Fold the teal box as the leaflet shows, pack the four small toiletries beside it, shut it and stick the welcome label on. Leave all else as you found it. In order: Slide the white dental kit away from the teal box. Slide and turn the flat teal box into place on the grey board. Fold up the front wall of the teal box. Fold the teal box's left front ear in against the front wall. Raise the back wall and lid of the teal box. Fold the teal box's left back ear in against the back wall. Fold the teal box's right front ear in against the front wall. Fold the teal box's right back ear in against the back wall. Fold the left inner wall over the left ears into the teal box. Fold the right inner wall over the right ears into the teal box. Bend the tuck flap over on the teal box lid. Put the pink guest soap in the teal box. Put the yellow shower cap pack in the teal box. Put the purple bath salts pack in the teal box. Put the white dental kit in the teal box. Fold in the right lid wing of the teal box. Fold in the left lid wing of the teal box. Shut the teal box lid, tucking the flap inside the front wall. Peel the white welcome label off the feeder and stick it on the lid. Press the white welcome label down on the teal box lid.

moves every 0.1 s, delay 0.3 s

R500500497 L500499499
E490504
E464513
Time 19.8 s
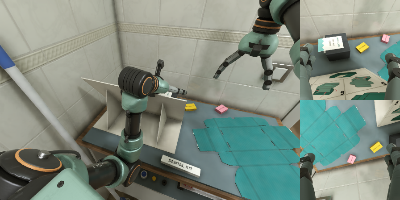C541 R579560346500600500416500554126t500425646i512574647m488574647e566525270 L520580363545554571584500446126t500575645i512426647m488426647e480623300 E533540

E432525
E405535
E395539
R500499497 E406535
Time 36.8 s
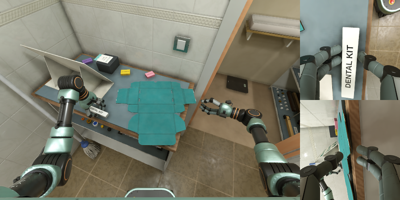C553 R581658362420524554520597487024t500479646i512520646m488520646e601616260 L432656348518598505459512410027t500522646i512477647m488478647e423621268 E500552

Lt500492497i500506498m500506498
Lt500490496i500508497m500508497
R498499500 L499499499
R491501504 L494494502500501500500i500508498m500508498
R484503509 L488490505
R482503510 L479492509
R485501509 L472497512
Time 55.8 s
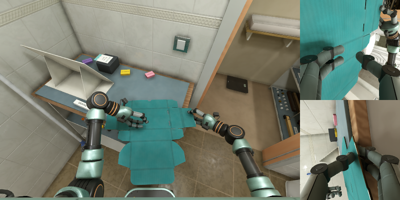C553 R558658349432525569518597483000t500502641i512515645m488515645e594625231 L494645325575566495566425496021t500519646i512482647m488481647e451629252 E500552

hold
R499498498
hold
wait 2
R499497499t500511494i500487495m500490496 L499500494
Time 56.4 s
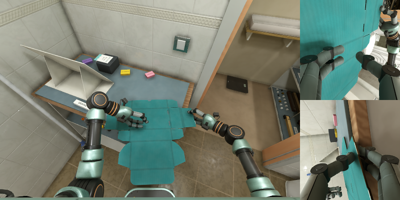C553 R558658348432525569518597482000t500502641i512515645m488515645e594625230 L494646325575566496566425496021t500519646i512482647m488481647e451629251 E500552

R501496498t500501500i500499500m500499500 L499499489
R511497494t500499500i500501500m500501500 L499499486500500499500
R523499490t500498500i500502500m500502500 L499499487
R529500488t500497499i500503499m500503499 L499499487
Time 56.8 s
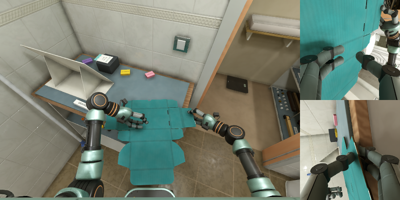C553 R558658348432525569518597482000t500501641i512515645m488515645e594625230 L494646324575566496566425496021t500519646i512482647m488481647e451629251 E500552

R527497489501499500500t500488501i500507500m500507500 L499499487
R517487493503494496500t500478503i500510501m500510501 L499500487
R506478497505489492500m500509501 L499500488
R500473500507486490500m500506501 L499500488
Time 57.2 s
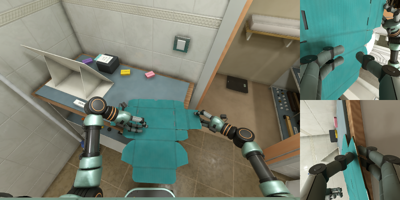C553 R567657344432525569518597482003t500498641i512518645m488519645e601621228 L494645319575566496565424496021t500519646i512482647m488481647e451630246 E500552

R498474501507485490500t500495501m500502500 L498499488
R494475504507485490500t500498501i500501500m500498501 L498499487
R487480507506486490500i500501500m500496500 L499499487
R474486513506486490500m500495501 L499499487500499499500
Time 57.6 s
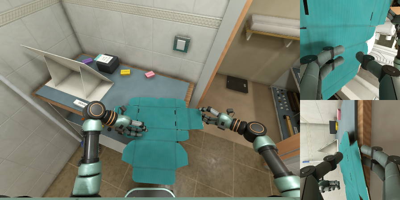C553 R570650343426528561529595492032t500479644i512527647m488528646e610616230 L493646314575566496565424496021t500519646i512482647m488481647e452631241 E500552

R463492519507486490500t500499500i500499500m500496500 L499500487
R458495521507486490500i500497500 L498500487
R458495521506486490500i500495500 L498499488
R458495522506486490500 L499499487
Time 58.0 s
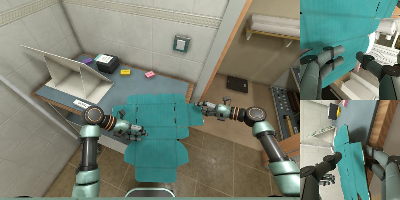C553 R562642348418535545544589511033t500477645i512528647m488525647e608617240 L493645308576565496565424497021t500519646i512482647m488481647e452631236 E500552

R459495521506487490500 L499499487
R463495519506487490500 L499500487
R468494517507486489500 L499499487
R475494513507486489500 L499499487
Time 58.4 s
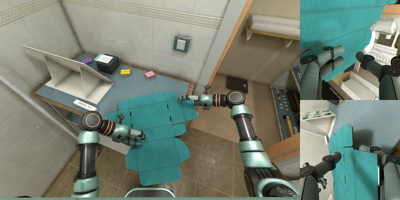C553 R544641357415543532552580530031t500476645i512524647m488523647e591622257 L493646303576565496565424497021t500519646i512482647m488481647e453631230 E500552

R480494511507486490500 L499499487500500499500
R483494510506486490500 L500500487
R484493509506486490500 L500499488
R484493509507486489500 L500499492
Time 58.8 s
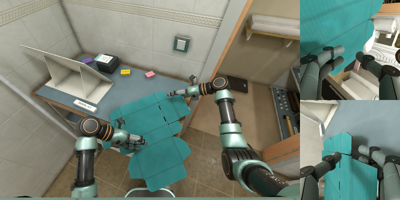C553 R532639364418554519555568548030t500476645i512523647m488523647e577620272 L493646298576565496565424497021t500519646i512482647m488481647e453631225 E500552

R483494509507486489500
R483494509506486490500
R483494509506486490500
R484494509507486490500
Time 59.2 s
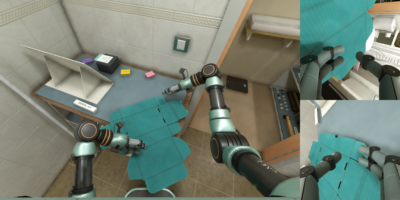C553 R525637368424564508552554566030t500476645i512523647m488523647e568613284 L493645294576564496564424497021t500519646i512482647m488481647e453630220 E500552

R485494508507488491500
R491496504504492494500
R497498501
L500499499
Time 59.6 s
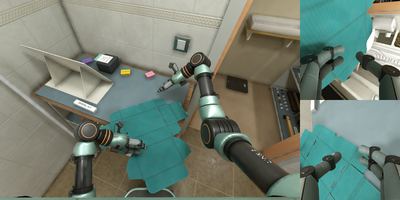C553 R519635371432573500545542579030t500476645i512523647m488523647e560605293 L493646294576564496564424497021t500519646i512482647m488481647e453630220 E500552

hold
hold
hold
hold
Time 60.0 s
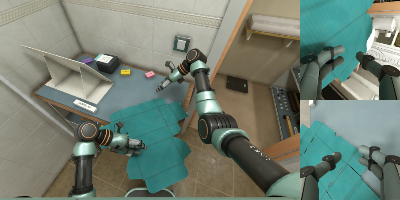C553 R517635373436577498541537583030t500476645i512523647m488523647e557601295 L493645294576564496564424497021t500519646i512482647m488481647e453630220 E500552

R501499498
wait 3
R499503480496505500500t500508500i500492500m500491500 L485500498501494500500
R499507461492511500500t500511500i500488500m500488500 L470499496502489501500
R497509452490513500500t500511500 L463498493503488500500
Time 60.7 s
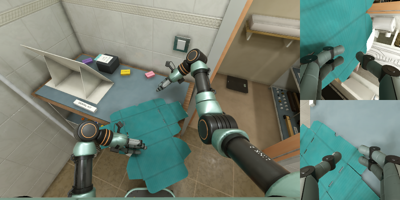C553 R517635373436577498541537583030t500476645i512523647m488523647e557602295 L493645294576564496564424497021t500519646i512482647m488481647e453630220 E500552

R497508452490512500500t500507498i500494498m500494498 L464498493503488500500
R498508457490511500500t500502500i500497500m500497500 L467499495503489500500
R499509460490511500500t500507497i500494498m500494498 L469499497503489500500
R499508464492510500500t500498501i500501501m500501501 L473498498502490500500
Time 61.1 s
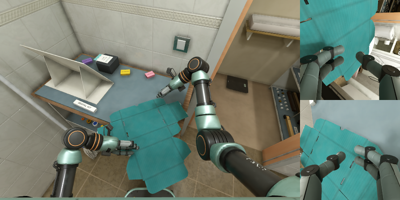C553 R517637362436577499550543575015t500483645i512516647m488515647e556614283 L484645293576565505565424502021t500519646i512482646m488481647e431628212 E500552

R500507465492509500500t500503499i500498499m500497499 L475499497502490500500
R500506467492508500500t500498502i500501501m500502501 L476499496502491500500
R500507463492510500500t500503499i500497499m500497499 L478503497502492500500
R499509459491511500500t500498501i500501501m500502501 L481510500502493500500
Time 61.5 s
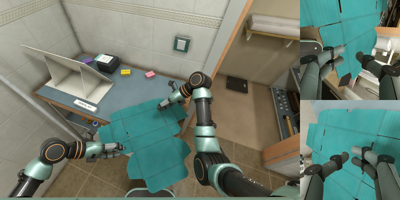C553 R516641343436577500563553557002t500490644i512509646m488509646e554623268 L469645292573565521564424511021t500519646i512482646m488481647e397612206 E500552

R499517464492509500500 L487516502502495501500
R500526473494507500500t500498501m500502501 L494518502
R501526484496504500500 L498519503
R501521493 L499519504
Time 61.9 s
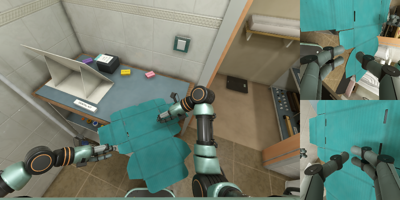C553 R516645327436577500571559540002t500490644i512509646m488509646e551629253 L459647292570564531562424517021t500519646i512482646m488481647e377589209 E500552

R501512499 L498513509500501500500
R501504500500500500500 L495505515500503500500
L494500518500505500500
R500501499m500505502 L494499520500508500500
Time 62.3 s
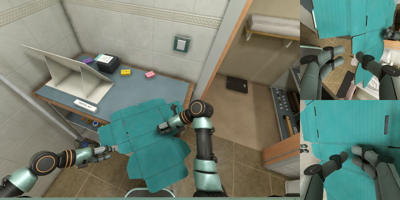C553 R515654320436577500573561531006t500488645i512511647m488511647e550630243 L457655294569564533562424518021t500519646i512482646m488481647e385599204 E500552

Rm500506502 L495499520500509500500
Rm500507502 L496499520500509501500
Rm500508502 L497499520500509501500
Rm500509503 L498499521500509500500
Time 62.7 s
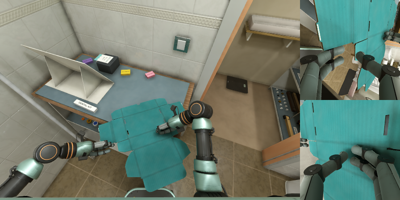C553 R516656320436577500573561531004t500488645i512511647m488507645e550631243 L455657300571564529563424514021t500519646i512482646m488481647e389606210 E500552

Rm500509503 L498499521500509500500
Rm500510503 L499499520501509501500
L500499520501509501500
Rm500511504 L501499520500509500500
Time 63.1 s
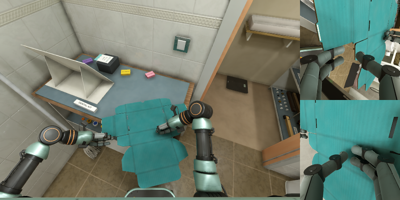C553 R515656320436577500573560531004t500488645i512511647m488507645e550631243 L453657310575564518564424504021t500519646i512482646m488481647e396615221 E500552

L501499513500506500500
Rm500511504 L501498505i500499501
hold
Rm500512504 L500499499
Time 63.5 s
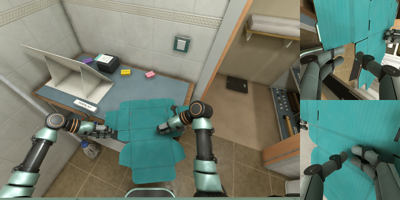C553 R515656320436577500573560531005t500488645i512511647m488509645e550631243 L453657318576564508564424495021t500519646i512482646m488481647e403621234 E500552

Rm500512504
Rm500512504 L501499494
R501502498m500513504 L502496487
R501494498 L507483484i500501500
